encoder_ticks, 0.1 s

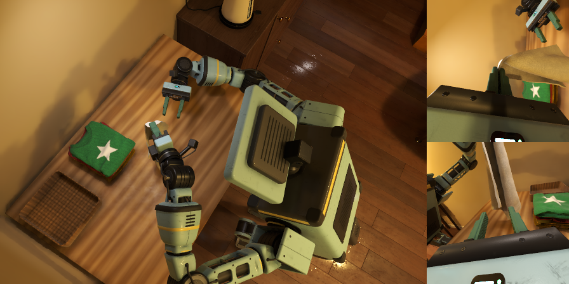R joints 103 27 -52 61 142 -80 -75, 619 -79 189, -21 97 -8, 98 21 -1, 46. L joints 150 45 -84 106 79 -41 -54, 604 82 402, 71 -64 -28, -21 19 -96, 3. Torso joints 286. Base. Camera 348 463 1412, 6 -38 -92, -92 -38 10
3225,2354,1456,2744,3665,1142,1198,46,3759,2565,1093,3256,2950,1582,1428,3,286,0,0,2048

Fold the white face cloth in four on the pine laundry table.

3224,2351,1456,2750,3662,1149,1201,43,3758,2566,1093,3257,2948,1583,1430,0,286,0,0,2048
